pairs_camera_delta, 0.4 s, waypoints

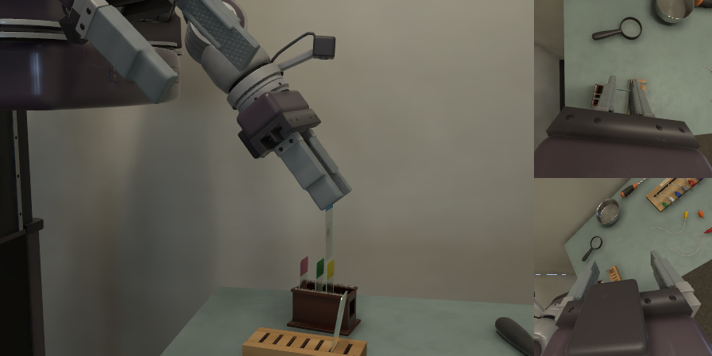R -51 -90 507, 68 72 -16, -55 36 -75, 94. L 70 15 711, 58 81 -11, -39 15 -91, 25. Camera 292, 0 -99 -15

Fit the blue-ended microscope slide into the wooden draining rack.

R: position x=+1 y=+0 z=+0 | L: position x=-40 y=+42 z=-44 rotation rx=+2.1 ry=-2.9 rz=+5.6 grip=-4
